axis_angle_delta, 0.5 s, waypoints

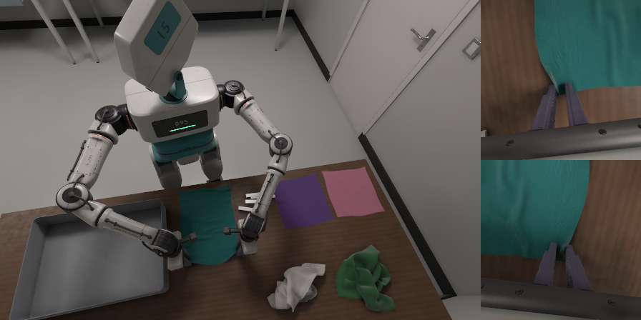R 560 -127 820, 16 15 -98, 98 -16 14, 17. L 595 88 820, 11 -19 -98, -98 16 -14, 17. Base. Camera 748 -36 1888, -46 23 -86, 35 93 6

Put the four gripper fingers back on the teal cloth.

right position: -0.2 0.1 2.7; rotation: 0.45 -0.89 0.05 0.1; gripper: 2.0
left position: -0.2 0.0 2.6; rotation: -0.29 -0.93 0.22 0.2; gripper: 2.0
base: 0.0 0.0 0.0
